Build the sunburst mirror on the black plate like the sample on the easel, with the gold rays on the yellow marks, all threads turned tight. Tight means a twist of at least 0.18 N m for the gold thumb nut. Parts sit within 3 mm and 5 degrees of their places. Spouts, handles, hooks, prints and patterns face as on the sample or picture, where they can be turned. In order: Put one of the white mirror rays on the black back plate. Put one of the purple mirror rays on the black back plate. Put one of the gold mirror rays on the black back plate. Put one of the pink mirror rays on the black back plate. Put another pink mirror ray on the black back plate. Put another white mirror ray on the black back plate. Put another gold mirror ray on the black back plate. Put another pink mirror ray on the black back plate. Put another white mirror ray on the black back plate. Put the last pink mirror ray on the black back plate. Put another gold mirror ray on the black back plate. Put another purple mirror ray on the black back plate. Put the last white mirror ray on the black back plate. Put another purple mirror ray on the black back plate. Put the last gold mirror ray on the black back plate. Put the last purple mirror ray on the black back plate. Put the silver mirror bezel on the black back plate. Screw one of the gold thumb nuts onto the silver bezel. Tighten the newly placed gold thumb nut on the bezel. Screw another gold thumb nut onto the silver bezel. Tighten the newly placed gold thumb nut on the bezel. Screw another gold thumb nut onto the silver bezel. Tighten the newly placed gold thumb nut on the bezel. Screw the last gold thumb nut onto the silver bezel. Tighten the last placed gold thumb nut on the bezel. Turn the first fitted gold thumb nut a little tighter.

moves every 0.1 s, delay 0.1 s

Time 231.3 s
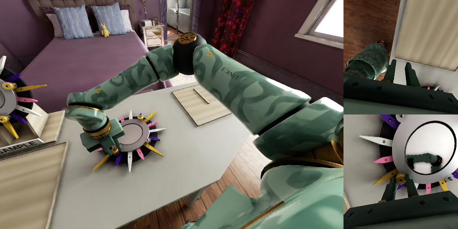C546 R446607308499600500591500542024e511530330 L405579243500600499463501593024e378541178 E463546

R501502500500555500500
R501502500500555500500
R501503500500555500500
R501503500500555500500
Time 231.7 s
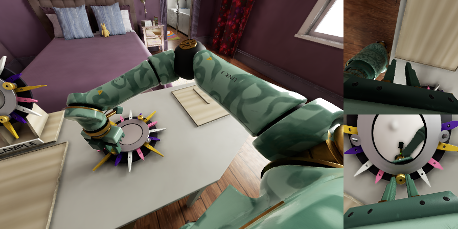C546 R446607308500600500592500461024e512533331 L405579243500600499463501593024e378541178 E463546

R501503500500555500500
R501504500500551500500
R501504500500532500500
R501504500500512500500
